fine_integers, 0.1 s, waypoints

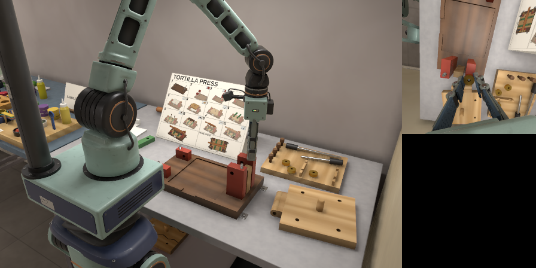R 365 -233 1007, 0 0 -100, 91 42 0, 28. Base. Camera -441 -556 1500, 76 47 -45, 53 -85 0
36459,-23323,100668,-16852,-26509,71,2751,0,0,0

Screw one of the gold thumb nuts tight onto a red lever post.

36463,-23412,100680,-26521,-16908,145,1927,21,79,-1
